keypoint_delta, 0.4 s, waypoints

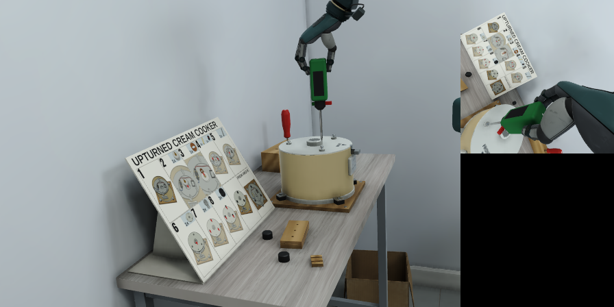R 218 120 1277, 7 97 23, -98 2 21, 35, tips 17 21 125, 24 71 126, 6 71 125. Base. Camera 499, -2 25 97, 100 10 0

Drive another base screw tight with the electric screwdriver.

R500513500486500501516499495t503544481i497477492m499479491 B500500500
